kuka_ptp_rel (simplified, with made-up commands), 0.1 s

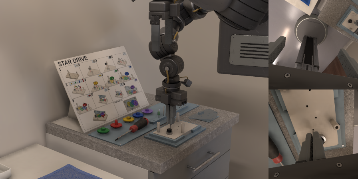R joints 76 32 -117 119 -64 -27 101, 360 -222 56, 0 0 -100, -96 29 0, 3. L joints 119 5 -86 133 -74 25 -137, 315 38 394, 0 0 -100, 0 -100 0, 110. Torso joints 925. Camera -27 1119 593, 35 -89 -29, -93 -37 0

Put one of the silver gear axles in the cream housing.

R: PTP_REL {A1 -0.19, A2 -0.06, A3 -0.02, A4 -0.20, A5 0.13, A6 -0.11, A7 -0.16}
R: GRIP(0.2)
